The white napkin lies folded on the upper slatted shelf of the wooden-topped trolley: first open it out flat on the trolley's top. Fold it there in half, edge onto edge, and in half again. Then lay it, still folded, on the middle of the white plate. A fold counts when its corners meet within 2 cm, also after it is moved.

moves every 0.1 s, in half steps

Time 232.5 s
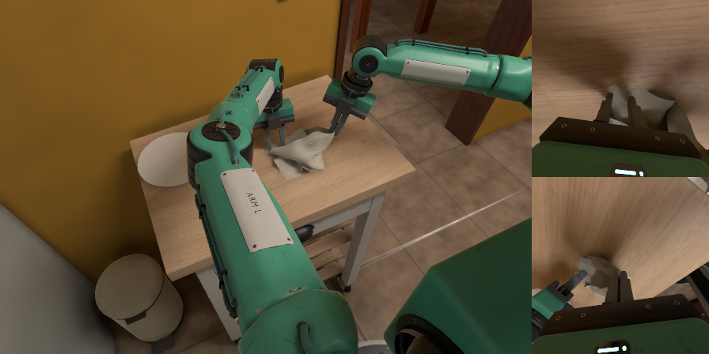C552 R531665417472595490587521455002e636617397 L495681423509598484598494520019e475600342

L500508494500502496500
L500506494502502498491
hold
L500508496500500498495
L500506496498500498495
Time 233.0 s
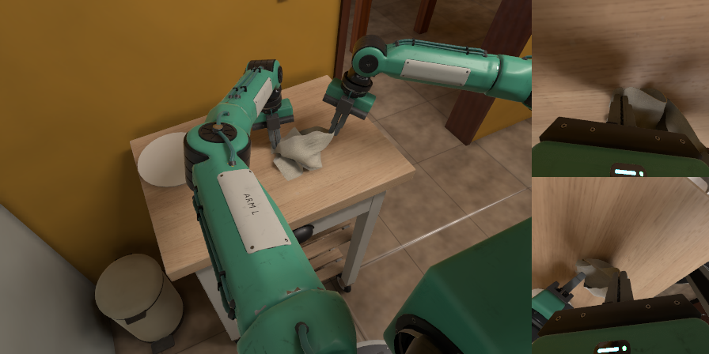C552 R531665417472596490587521455002e636617397 L495681423511598485598492519002e474601342

L500506494498500500500
L500506496500500502500
hold
L500504494500498502500
L500504494498498502500
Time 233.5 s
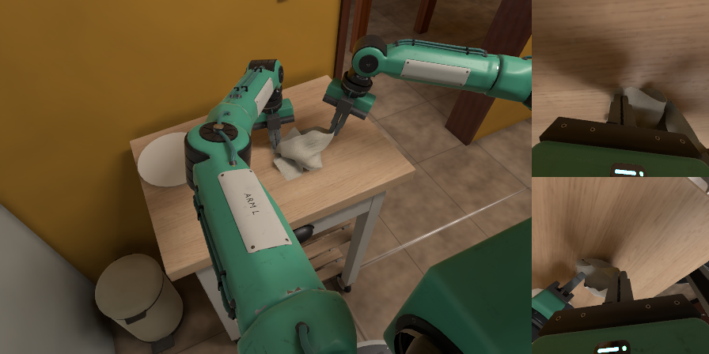C552 R531665417472596490587521455002e636617397 L495681423509598485598494520002e474601342

L500506496
L500506496500500502500
L500506496500498502500
hold
hold
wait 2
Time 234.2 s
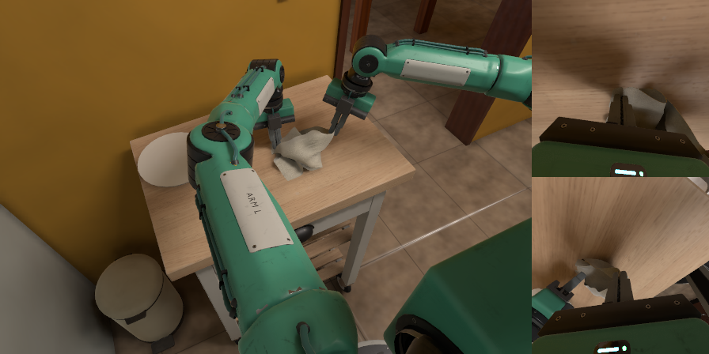C552 R531665417472596490587521455002e636617397 L495681423509598484598495521002e475601342

Re491522493
Re485552481
Re476570474
Re470572468
Re465572464
